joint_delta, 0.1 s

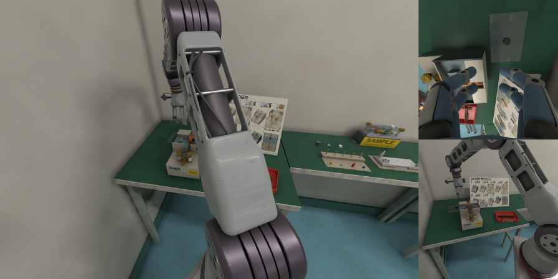R joints 31 42 77 -5 65 34, 830 -348 976, -10 -4 -99, 47 -89 -1, 40, tips 18 -28 146, 18 28 146, -18 28 147, -18 -28 147. Torso joints 403. Base. Head -50 37. Camera 270 123 1388, 51 -62 -60, -77 -64 0

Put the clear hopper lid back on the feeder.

R503539449509481207500t500500500i500500500m500500500r500500500 B500500500
